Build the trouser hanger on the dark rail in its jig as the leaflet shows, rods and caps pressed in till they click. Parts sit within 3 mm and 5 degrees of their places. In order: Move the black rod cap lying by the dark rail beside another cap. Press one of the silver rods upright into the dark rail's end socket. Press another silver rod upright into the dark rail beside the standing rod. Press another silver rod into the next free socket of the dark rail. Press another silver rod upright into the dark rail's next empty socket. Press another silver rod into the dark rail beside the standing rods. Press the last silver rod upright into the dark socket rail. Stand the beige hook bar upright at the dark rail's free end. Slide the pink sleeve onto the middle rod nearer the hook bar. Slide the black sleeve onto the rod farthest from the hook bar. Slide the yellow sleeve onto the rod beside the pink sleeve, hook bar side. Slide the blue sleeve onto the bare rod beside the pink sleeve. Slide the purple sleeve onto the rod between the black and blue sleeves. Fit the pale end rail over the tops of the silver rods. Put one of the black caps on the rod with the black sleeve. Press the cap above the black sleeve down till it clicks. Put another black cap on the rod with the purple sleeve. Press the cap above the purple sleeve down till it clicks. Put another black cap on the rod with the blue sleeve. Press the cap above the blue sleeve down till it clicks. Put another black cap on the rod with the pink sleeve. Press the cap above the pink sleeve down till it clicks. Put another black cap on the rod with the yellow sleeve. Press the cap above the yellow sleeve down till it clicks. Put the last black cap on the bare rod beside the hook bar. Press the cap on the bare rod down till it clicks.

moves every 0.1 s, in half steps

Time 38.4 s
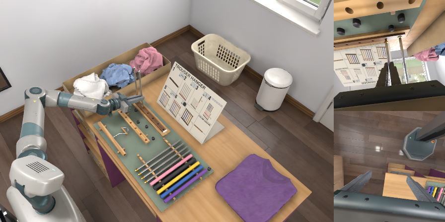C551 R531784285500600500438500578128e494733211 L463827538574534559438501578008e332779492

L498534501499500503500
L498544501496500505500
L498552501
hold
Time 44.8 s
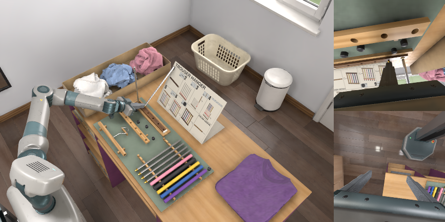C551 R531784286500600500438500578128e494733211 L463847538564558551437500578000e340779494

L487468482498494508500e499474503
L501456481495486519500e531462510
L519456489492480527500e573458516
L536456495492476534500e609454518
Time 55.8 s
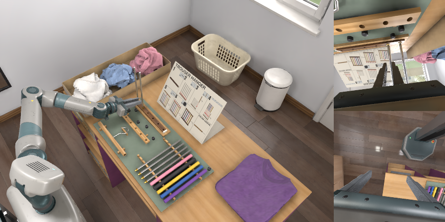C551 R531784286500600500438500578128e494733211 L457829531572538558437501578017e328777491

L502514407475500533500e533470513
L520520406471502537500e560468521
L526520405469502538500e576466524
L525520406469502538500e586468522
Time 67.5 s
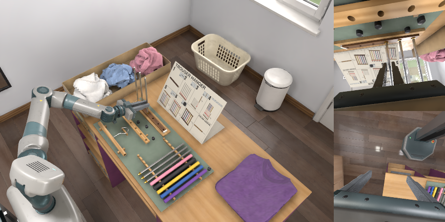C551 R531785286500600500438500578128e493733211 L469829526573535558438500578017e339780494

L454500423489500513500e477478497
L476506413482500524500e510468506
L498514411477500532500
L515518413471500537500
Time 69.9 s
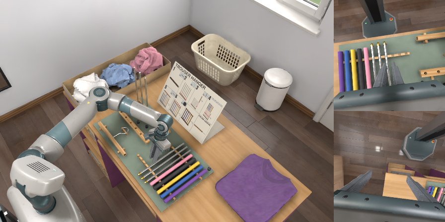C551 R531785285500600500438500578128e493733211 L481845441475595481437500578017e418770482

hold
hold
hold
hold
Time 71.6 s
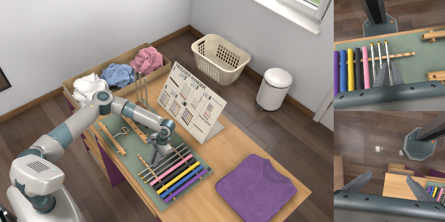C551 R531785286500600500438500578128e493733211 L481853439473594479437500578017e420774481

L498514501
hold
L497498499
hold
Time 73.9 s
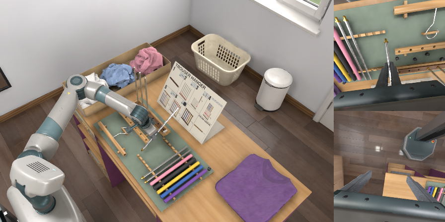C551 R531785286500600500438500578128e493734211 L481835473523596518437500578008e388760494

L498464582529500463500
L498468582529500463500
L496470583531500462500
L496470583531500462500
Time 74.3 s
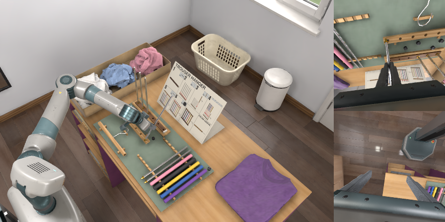C551 R531784286500600500438500578128e493734211 L481831485540586532437500578008e374763497

L495470581531500462500
L495470581529500463500e427528505
Re505498502 L494472579529500463500e429532501
L494472582529500463500e430536498
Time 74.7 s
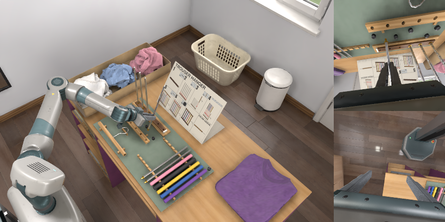C551 R531784286500600500438500578128e493734211 L481825501559566547437500578008e362767497

L493474580531500462500e434542496
L492476578529500463500
L492482571529500465500
L493500552520500475500
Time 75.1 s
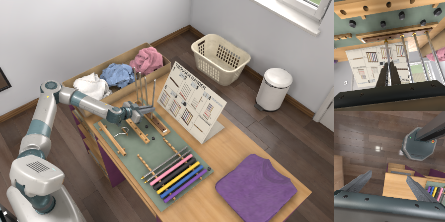C551 R531785286500600500438500578128e494733211 L480822514570543557437500578008e351774496

L496520530513500483500
L496522514
hold
hold
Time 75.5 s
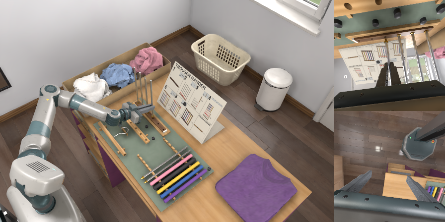C551 R531785286500600500438500578128e494733211 L479825518573535559437500578008e349780496

hold
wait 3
L500500500
L499502498
L499508498
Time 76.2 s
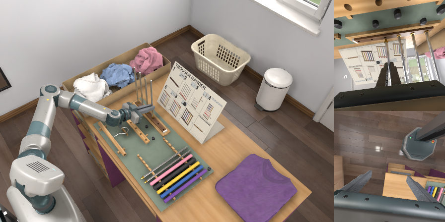C551 R531784286500600500438500578128e494733211 L479825518573535559437500578008e349780496

L499512498
L499514498
L498516501
L497522499
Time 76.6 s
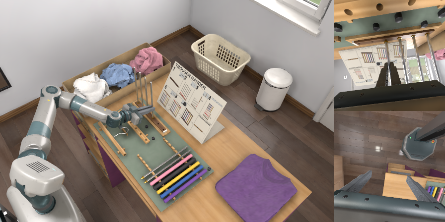C551 R531784286500600500438500578128e494733211 L479828518573535559437500578008e350781495

L497526499498500501500
L499528498e507506501
L497532499498500504500
L497534499
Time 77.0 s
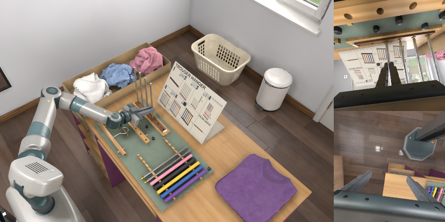C551 R530784285500600500438500578128e494733211 L479829518573533559437500578008e350782495

L498532501
L498520501
L497506499497502502500
L497498499
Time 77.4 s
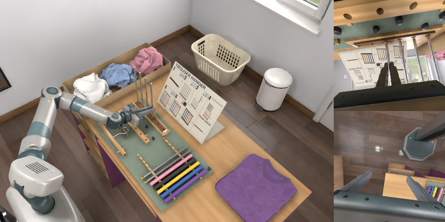C551 R531785285500600500438500578128e494733211 L479830518573533559437500578008e351782495

L497490499
hold
hold
hold
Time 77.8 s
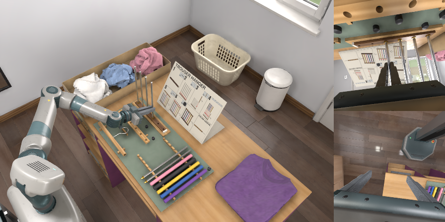C551 R531784286500600500438500578128e494733211 L480829518573535558438501578008e350781495

hold
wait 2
L496498498
L496502498501500502510
L496502498501500502509
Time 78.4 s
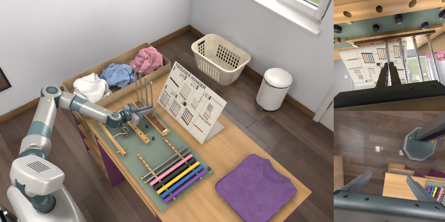C551 R531784286500600500438500578128e494733211 L479829518574534558438501578010e350782495

hold
L499502498500500500500
hold
hold
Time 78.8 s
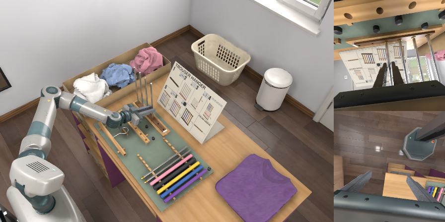C551 R531784286500600500438500578128e494733211 L479829518573535559438500578017e350782495

L497498499
hold
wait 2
L483496487
L465494471498500501500
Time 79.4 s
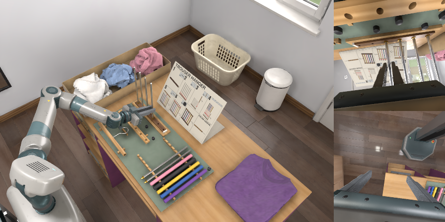C551 R531784286500600500438500578128e494733211 L479829518573534559438500578017e350782495

L453496446495500507500e474486499
L451500426487500514500e484478500
L473506416482500524500e517470506
L494514416475500533500e549466509
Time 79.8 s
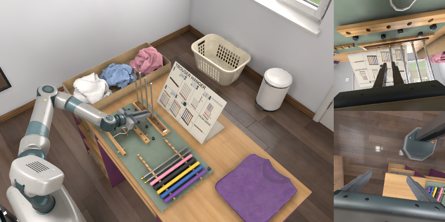C551 R531784286500600500438500578128e494733211 L472829509572540557438501578017e346779495

L511520418472500536500e573464511
L518522418469500538500
L517520417469500538500
L514518416470500540500
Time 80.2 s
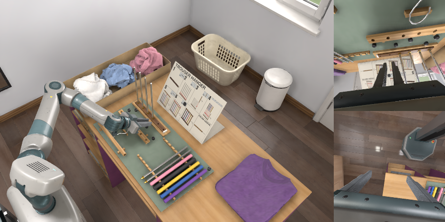C551 R531785286500600500438500578128e494734211 L475833494559565547437501578017e359773497

L513518414470500540500
L514518416470500540500
L514516416469500538500e597466493
Re503500501 L514516416469500538500e596468487
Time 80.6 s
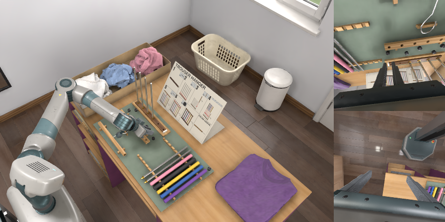C551 R531785286500600500438500578128e494733211 L477836481544582536437500578017e375768497

L512514415469500538500
L512514415469500538500
L512512415469500538500
L513512414469500538500
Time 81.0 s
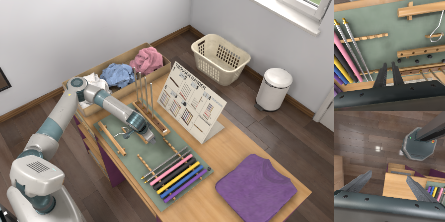C551 R531785286500600500438500578128e494733211 L480839466522596518437500578017e391764494

L512512415469500538500
L512510415469500538500
L512508415469500538500
L512508415469500538500e589516459
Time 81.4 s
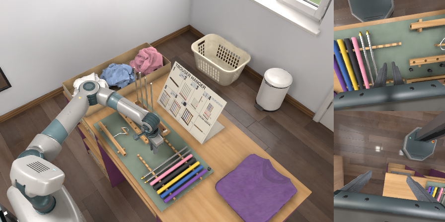C551 R531785285500600500438500578128e494733211 L483841451500600500437499578017e406765488

L512510415469500538500e591516453
L511512418470500536500e587524451
L509526431476500530500
L507536448481500523500
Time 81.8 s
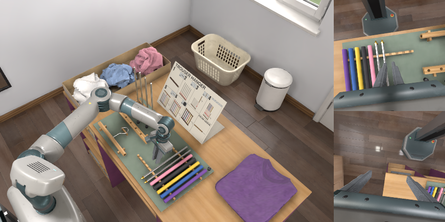C551 R531785285500600500438500578128e494734211 L485844438479596483437500578017e421769481

L503530469
hold
L498504497
L497500499500500500500
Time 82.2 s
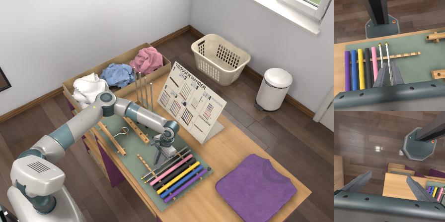C551 R531785286500600500438500578128e494733211 L486847434473594479437500578017e424773478

hold
hold
hold
L497514502
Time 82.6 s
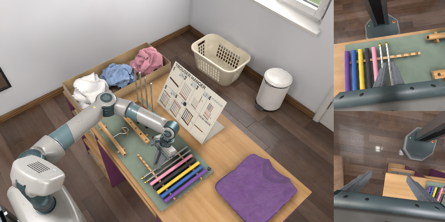C551 R531785285500600500438500578128e494734211 L486848434473594479437500578017e425773478

L497528502
L497540502
L498540501
L497526499
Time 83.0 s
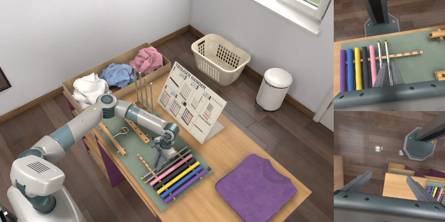C551 R531785286500600500438500578128e494734211 L486853434473594479437500578017e425776477

L497514499
hold
hold
L498498501500500500483
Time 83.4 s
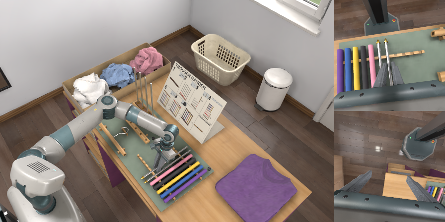C551 R531785285500600500438500578128e494734211 L486855434473594479437500578017e425778477

hold
hold
hold
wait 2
L498470508502500496500
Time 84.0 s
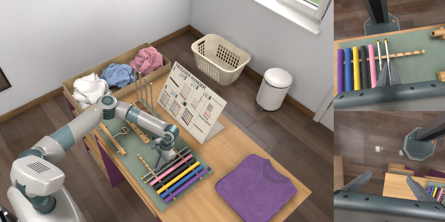C551 R531785285500600500438500578128e494733211 L486855434473594479437500578008e425778477

L498446517507500492500
L498432540515500482500
L498442557521500472500
L499454572525500467500
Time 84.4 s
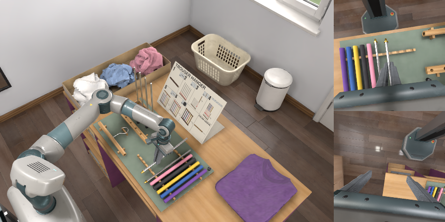C551 R531785286500600500437500578128e494733211 L486846440484598487437500578008e420771481

L502462577528500464500e437456538
L503464579529500463500e435458535
L503464579529500463500
L501466578529500463500
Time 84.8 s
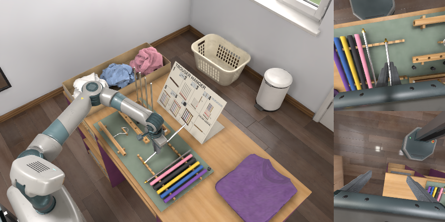C551 R531785286500600500438500578128e494733211 L487840454505600504437500578008e408764487

L502464580529500463500
L502466580529500463500
L502466580529500463500
L502466580529500463500
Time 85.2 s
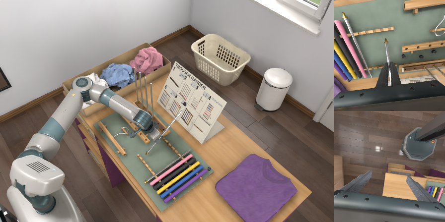C551 R531785286500600500438500578128e494733211 L487835467526594521437500578008e396762492

L501466578529500463500
L499468579529500463500
L499470579529500463500e433514515
L499470579529500463500e432516513
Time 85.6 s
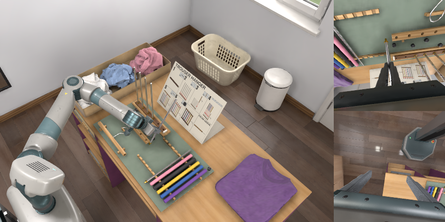C551 R531784286500600500438500578128e494733211 L488830480545582536437500578008e384763495

L501470578531500462500
L500472576529500463500
L500472576529500463500
L498470577529500463500
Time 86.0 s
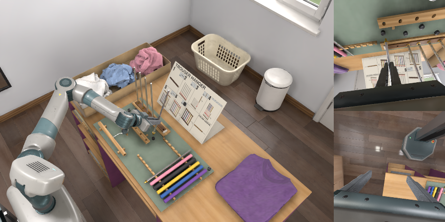C551 R531785286500600500438500578128e494734211 L488826492559566547437500578008e373768497

L497472575531500462500
L495474572529500463500e443542500
L495482565529500465500e455542498
L495502549522500474500
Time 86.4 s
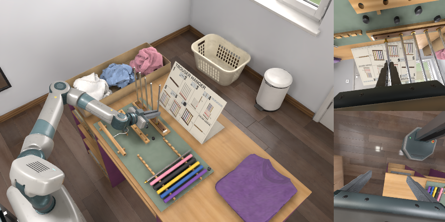C551 R531784286500600500438500578128e494734211 L488822505571541557437500578008e363775497

L496520530513500483500
L498522513
L498514504
hold
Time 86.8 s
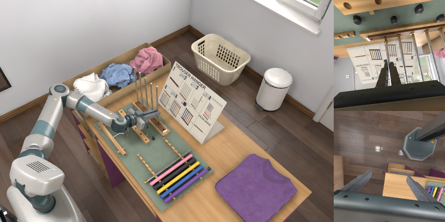C551 R531784286500600500438500578128e494734211 L488825508573535559437500578008e361780496

hold
hold
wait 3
L499502498
L499506498
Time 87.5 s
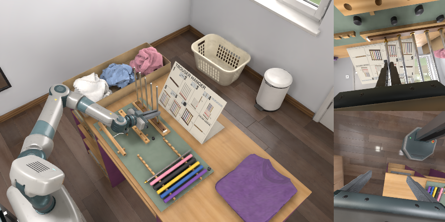C551 R531785286500600500438500578128e494734211 L487825508573535559437500578008e361780496

L497510499
L498514501
L498516501
L497524499
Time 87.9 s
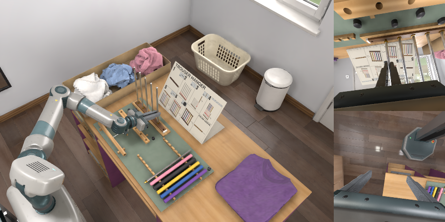C551 R531784286500600500438500578128e494734211 L488827508573534559437500578008e361781496

L497528499498500501500
L497528499499500503500
L497530499498500504500
L497532499
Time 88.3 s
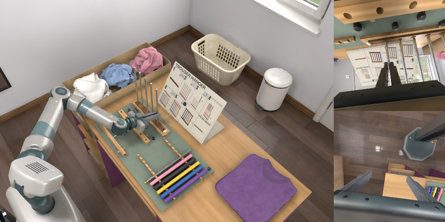C551 R530784285500600500438500578128e494734211 L488830508573534559437500578008e361783496

L498530501
L497518499e505492502
L496506500497500502500
L496496500
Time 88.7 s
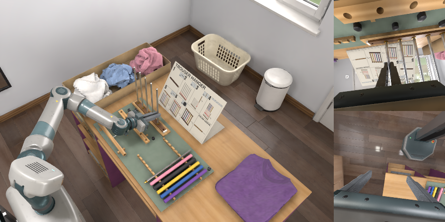C551 R531785285500600500438500578128e494734211 L488830508573534559437500578008e362783496

L496490500498500501500
L497488499
hold
hold
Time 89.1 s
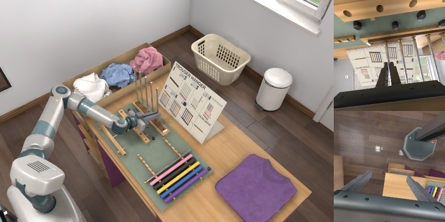C551 R531784286500600500438500578128e494734211 L488829508573535559437501578008e361782496

L496492498
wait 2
L498498497
L496502498501502502510
L496504498501502502509
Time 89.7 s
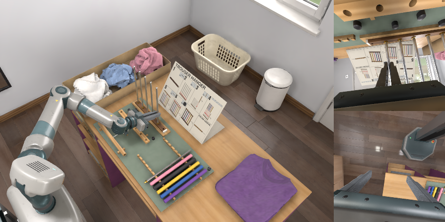C551 R531784286500600500438500578128e494734211 L488829508573534559437501578008e361782496

hold
hold
hold
hold
hold
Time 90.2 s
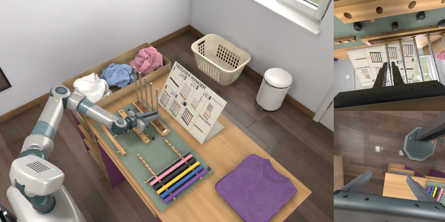C551 R531784286500600500438500578128e494734211 L487829508573535559438500578017e361782496

hold
L483496487
L467494470
L452496447494500506500e484488500
L449500430487498514500e490482503
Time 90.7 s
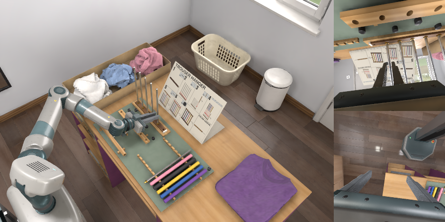C551 R531785286500600500438500578128e494734211 L483829504573536558438500578017e358782496

Re499494503 L469506421482500524500e521470504
L491516420475500533500
L508520422472500536500
L511520422470500540500
